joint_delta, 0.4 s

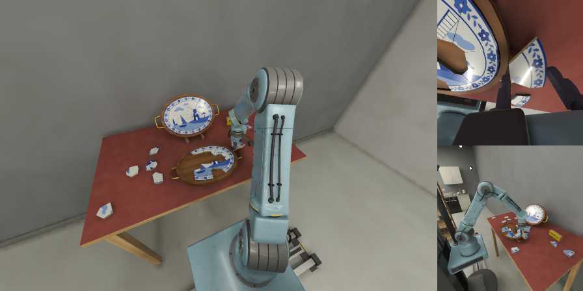R joints 28 31 11 109 -21 47 -56, 508 -162 62, 0 -1 -100, 53 -85 1, 56. Torso joints 474. Base. Camera 15 152 626, 66 -29 -69, -40 -92 0

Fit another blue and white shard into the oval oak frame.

R448498611533423487302498 B500500500
